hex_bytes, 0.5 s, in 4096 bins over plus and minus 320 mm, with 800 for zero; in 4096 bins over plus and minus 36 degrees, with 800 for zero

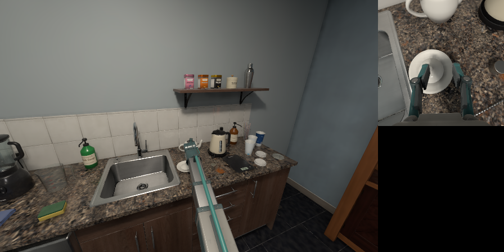R 11 539 853, 2 71 71, 100 0 -2, 46. Base. Camera 659, 0 32 95, 100 0 0

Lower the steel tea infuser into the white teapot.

84BA7470C6E27A392A7B9800800800
